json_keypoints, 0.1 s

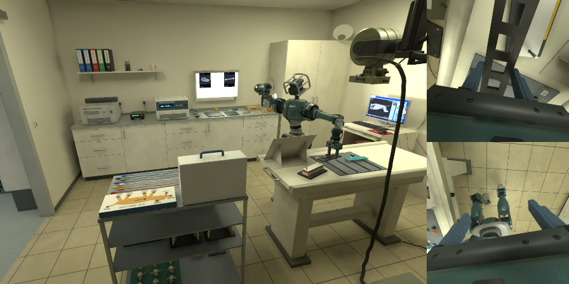R 322 -150 428, 0 0 -100, 0 -100 0, 110. L 368 689 153, -1 1 -100, -6 -100 -1, 51. Base. Camera 2010 1633 876, -47 -82 -34, -86 50 -1
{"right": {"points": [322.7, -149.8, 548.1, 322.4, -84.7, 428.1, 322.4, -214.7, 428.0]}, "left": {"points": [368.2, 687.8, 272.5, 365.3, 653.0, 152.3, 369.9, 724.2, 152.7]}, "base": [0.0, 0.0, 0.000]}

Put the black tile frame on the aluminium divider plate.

{"right": {"points": [319.3, -148.9, 549.3, 319.3, -83.9, 429.3, 319.3, -213.9, 429.3]}, "left": {"points": [364.9, 689.0, 273.2, 362.9, 659.0, 153.0, 366.8, 720.4, 153.4]}, "base": [20.4, -7.2, -0.054]}
